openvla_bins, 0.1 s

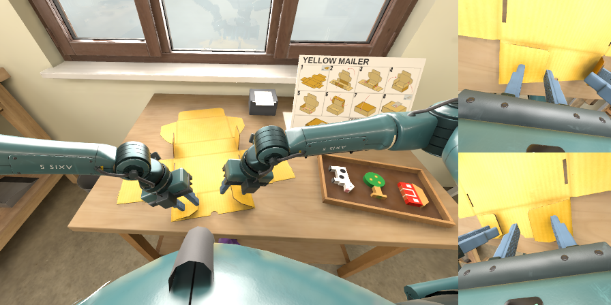R 14 104 523, -33 57 76, 94 9 34, 55. L -113 142 517, 36 60 71, 92 -37 -16, 34. Base. Head -8 46. Camera 1257, 0 -69 -72

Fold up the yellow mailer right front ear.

132 126 127 140 134 126 128 128 128 128 128 128 128 82 128 128 128 128 128
